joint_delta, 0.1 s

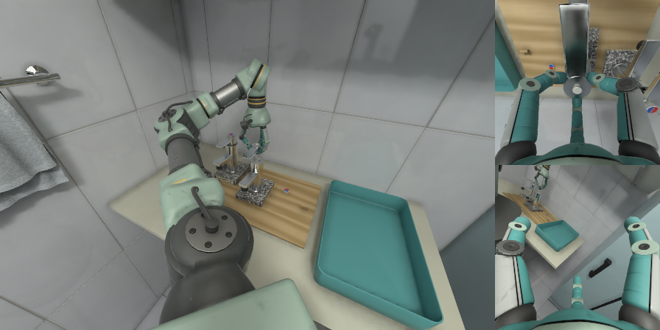R joints 18 52 44 125 -76 98 -139, 301 -285 405, 34 94 -7, 94 -33 7, 142, tips 0 -82 147, 71 41 147, -71 41 147. L joints 81 99 -59 90 -144 146 99, 259 645 238, 3 -5 -100, -96 26 -4, 35, tips 0 24 146, 21 -13 145, -23 -14 145. Torso joints 414. Base. Head 72 35. Camera 42 93 577, 25 77 -58, 95 -31 0

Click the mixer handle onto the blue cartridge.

L504501491503511488498485t500473486i470519480m533521477 B500500500
